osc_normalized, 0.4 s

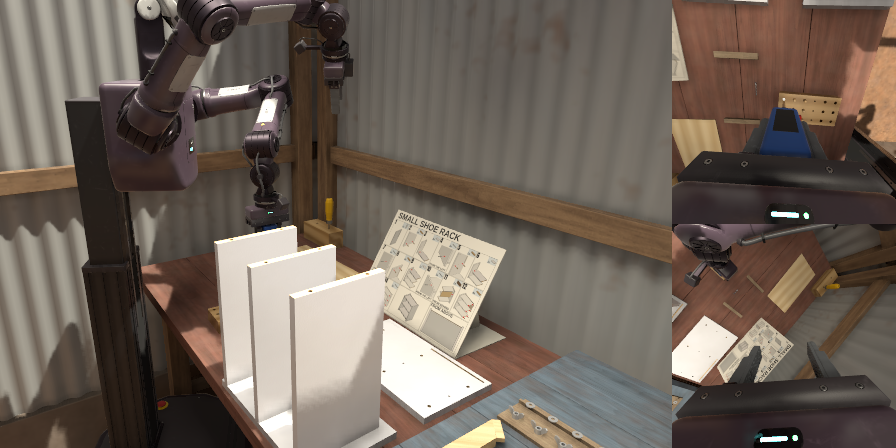R 525 -58 609, 9 40 -91, 20 89 41, 66. L 334 -79 218, 1 0 -100, -91 -42 -1, 42. Base. Camera 355 -1393 711, 12 94 -31, 99 -12 1

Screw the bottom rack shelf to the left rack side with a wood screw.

[0.000, 0.000, 0.000, 0.000, 0.000, 0.000, -0.19, 0.004, 0.009, -0.002, 0.000, 0.000, 0.000, 0.42, 0.000, 0.000, 0.000]
